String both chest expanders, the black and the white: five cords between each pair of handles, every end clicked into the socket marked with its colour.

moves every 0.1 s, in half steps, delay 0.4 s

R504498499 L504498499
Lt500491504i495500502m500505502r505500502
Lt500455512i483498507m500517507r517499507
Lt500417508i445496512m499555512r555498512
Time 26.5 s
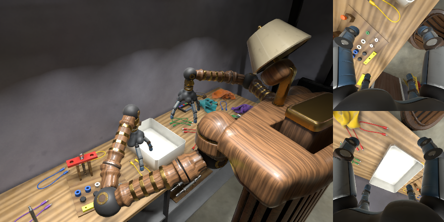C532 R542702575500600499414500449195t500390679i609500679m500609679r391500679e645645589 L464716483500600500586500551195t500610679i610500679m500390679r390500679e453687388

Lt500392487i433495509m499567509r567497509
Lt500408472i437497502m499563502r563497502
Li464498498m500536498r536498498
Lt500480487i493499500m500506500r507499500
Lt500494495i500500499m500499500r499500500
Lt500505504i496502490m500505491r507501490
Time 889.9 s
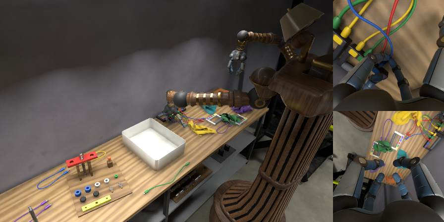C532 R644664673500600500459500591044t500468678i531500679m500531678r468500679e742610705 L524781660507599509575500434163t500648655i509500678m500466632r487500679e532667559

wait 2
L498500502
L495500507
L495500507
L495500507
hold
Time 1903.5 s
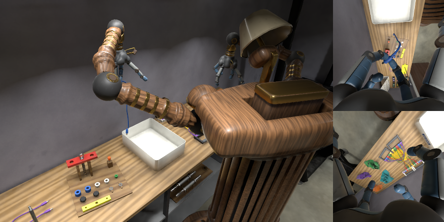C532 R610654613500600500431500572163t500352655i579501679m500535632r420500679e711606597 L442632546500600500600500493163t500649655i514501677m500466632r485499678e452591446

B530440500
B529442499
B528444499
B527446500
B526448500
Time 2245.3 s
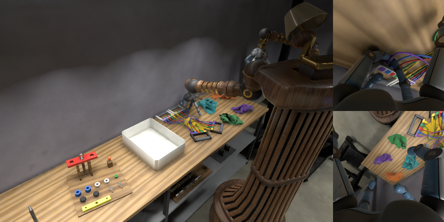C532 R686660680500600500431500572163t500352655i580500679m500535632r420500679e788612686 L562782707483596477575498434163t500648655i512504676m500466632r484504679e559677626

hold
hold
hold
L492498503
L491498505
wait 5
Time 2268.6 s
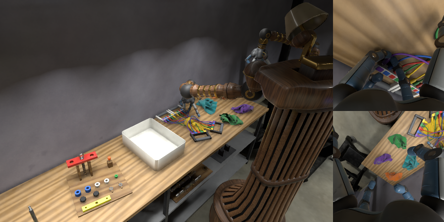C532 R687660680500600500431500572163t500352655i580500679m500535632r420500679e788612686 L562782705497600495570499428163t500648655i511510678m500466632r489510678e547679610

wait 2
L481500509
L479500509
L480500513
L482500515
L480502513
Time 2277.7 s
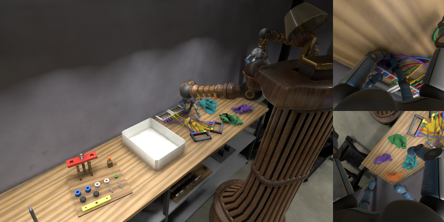C532 R686660680500600500431500572163t500352655i580500679m500535632r420500679e788612686 L563782704496600495570499429163t500648655i511507678m500466632r489507678e546679610

hold
L485496506
L483498507
L483498511
L484498513
L481498511
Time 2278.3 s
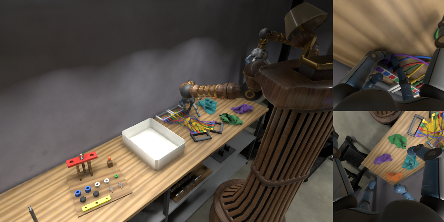C532 R686660680500600500431500572163t500352655i580500679m500535632r420500679e788612686 L563782705496600495570499428163t500648655i511508678m500466632r489511678e547679610

L483498509
hold
hold
hold
L494498501e501492506
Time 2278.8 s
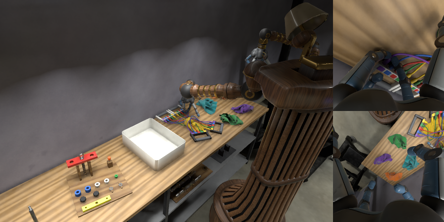C532 R687660680500600500431500572163t500352655i580500679m500535632r420500679e788612686 L561782706497600495570499428163t500648655i511509678m500466632r489512678e547680611

L503496495
L509496493
L511496490
L509496493i484495490
Li483498489r517498490
Li483500489
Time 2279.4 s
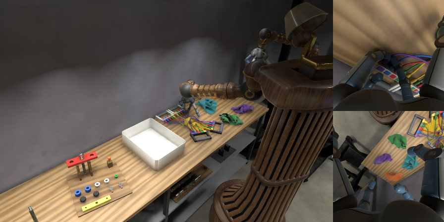C532 R686660680500600500430500572163t500352655i580500679m500535632r420500679e788612686 L562782705496600496570500429163t500648655i511506678m500466632r489509678e546678611

Lr518500489
hold
Li507500501r497500500
Li508500501r494500500
Li508500501r492499501
Li508500500r494499501
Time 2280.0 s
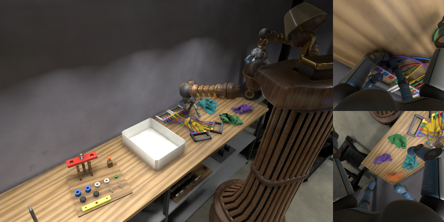C532 R686660680500600500431500572163t500352655i580500679m500535632r420500679e788612686 L564781704496600496570500429163t500648655i511500678m500466632r489503678e545678609

Li502500500r499498501
Lr502498501
Li498500500r507497499
Lr508497499
Lr508498498
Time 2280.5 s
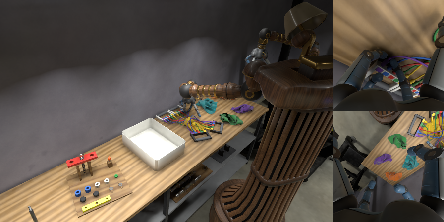C532 R686660680500600500431500572163t500352655i580500679m500535632r420500679e788612686 L564781704496600496570500429163t500648655i520500678m500466632r483503678e545678609

Lr506500498
Lr502501499
Lr496502500
Lr492503501
L502498498r492502501
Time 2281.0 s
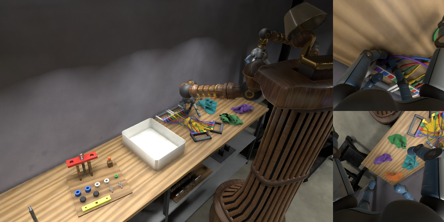C532 R686660680500600500430500572163t500352655i580500679m500535632r420500679e788612686 L564781704496600496570500429163t500648655i518500678m500466632r490501678e545678609

L503498495r492501501
L505498493r492499502
L507498491r496498502
L507498491r501497502
Lr507498499
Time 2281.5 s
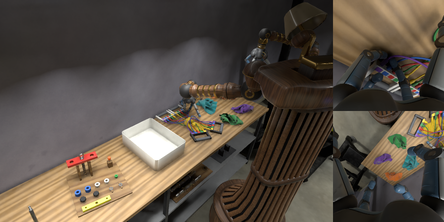C532 R686660680500600500431500572163t500352655i580500679m500535632r420500679e788612686 L564781704496600496570500429163t500648655i518500678m500466632r485504678e545678609

Lr508500499
Li499500500r504500499
Lr500500499
Lr499500500
hold
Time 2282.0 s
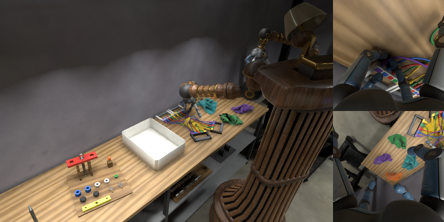C532 R686660680500600500431500572163t500352655i580500679m500535632r420500679e788612686 L565781703495600496570500429163t500648655i518500678m500466632r485501679e545679608

Lr499500500
Li500500501
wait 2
L504486497
L504474497
L504464497
L501458494
L494454485500504500500e487476494
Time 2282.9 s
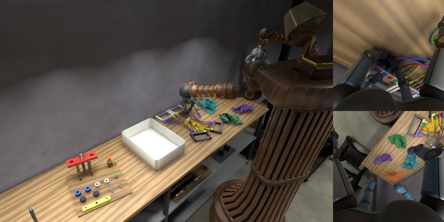C532 R686660680500600500431500572163t500352655i580500679m500535632r420500679e788612686 L565781703496600496570500429163t500648655i518500679m500466632r486501678e545679608

L486454476502508498500e479474481
L476460459501512496500e470476460
L466466446501514496500
L461468441503516495500r500499501
L462470445503516495500
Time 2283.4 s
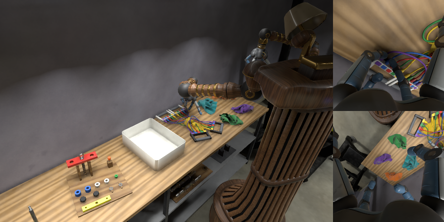C532 R686660680500600500431500572163t500352655i580500679m500535632r420500679e788612686 L565772701495600496569501428163t500648655i518500679m500466632r486501678e542674606

L472478458501512496500
L484486474500506498500
L494492487
L501496496498500500500
hold
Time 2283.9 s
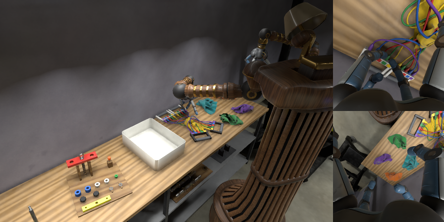C532 R686660680500600500430500572163t500352655i580500679m500535632r420500679e788612686 L555762688499600500559501419163t500648655i518500679m500466632r485500679e532669589

hold
L502498498
hold
hold
hold
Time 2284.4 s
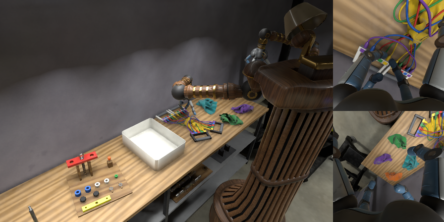C532 R686660680500600500431500572163t500352655i580500679m500535632r420500679e788612686 L553761685500600500556500417163t500648655i518500679m500466632r485500679e530668585

Li508500500r492500501
hold
Li508500500r492500500
Li508500500r492500500
Li508500499r492500500
Li509500500r492500500
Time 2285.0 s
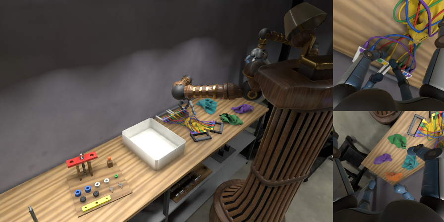C532 R686660680500600500430500572163t500352655i580500679m500535632r420500679e788612686 L553761685500600500556500417163t500648655i520500679m500466632r482500680e530668585

Li511500501r492500499
Li512500502r492500500
Li513500502r490500500
Li513500501r488500501
Li513500501r488500501
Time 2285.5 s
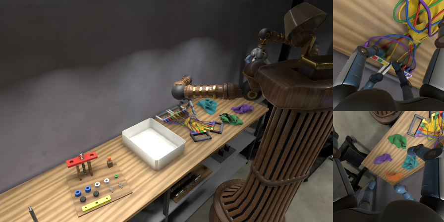C532 R686660680500600500431500572163t500352655i580500679m500535632r420500679e788612686 L553761685500600500556500417163t500648655i533500678m500466632r471500680e530668585

Li513500501r487500502
L504498497i513500500r487500501
L508496487i513500500r487500501
L514496472i513500499r487500500e493494483
L523494450500498500500i513500499r487500500
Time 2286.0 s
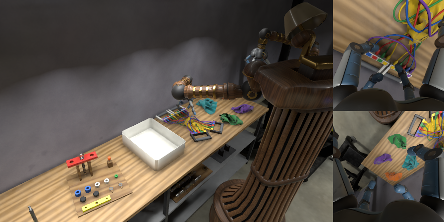C532 R686660680500600500431500572163t500352655i580500679m500535632r420500679e788612686 L553761685500600500556500417163t500648655i552500681m500466632r455500680e530668585

L532492433500496498500i513500498r487500499
L537492424i511500498r487500499
L537492422500496500500i507500499r488500498e488498447
L539494419r490500498e490496449
L539494419498496500500e492500449
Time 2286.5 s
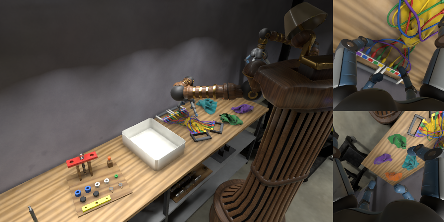C532 R686660680500600500431500572163t500352655i580500679m500535632r420500679e788612686 L557760677500600500557500418163t500648655i571500680m500466632r436500681e528667580

L539492419498496498500e494502448
L537492420498496498500e496502448
L537492422498496498500t500499500e497500450
L536494428498496498500e498498456
L526496446e499500468
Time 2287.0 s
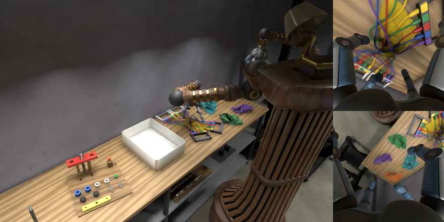C532 R686660680500600500431500572163t500352655i580500679m500535632r420500679e788612686 L567759655499600501560501420163t500648655i579500679m500466632r421500679e525667563

L517496465t500502498
L510498484
hold
Lt500503498
hold
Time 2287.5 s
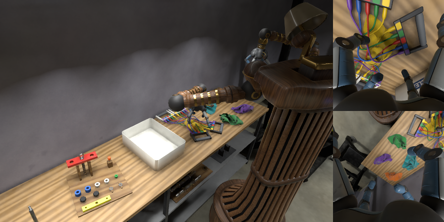C532 R686660680500600500430500572163t500352655i580500679m500535632r420500679e788612686 L575757637500600501563500422160t500645657i579500679m500466632r420500679e524667548

Lt500501499
Lt500499501
hold
hold
Li483500500r516500500
Li493500504r507500504
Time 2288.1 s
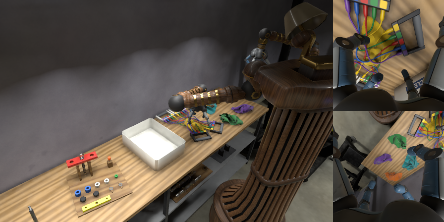C532 R686660680500600500431500572163t500352655i580500679m500535632r420500679e788612686 L576757636501600500562499422163t500648655i579500679m500466632r420500679e525667547

Li493500503r507500504
Li493500503r507500503
Li493500503r507500503
Li493500503r507500503
Lt500500499i492500502r508500503
Li492500502r508500502
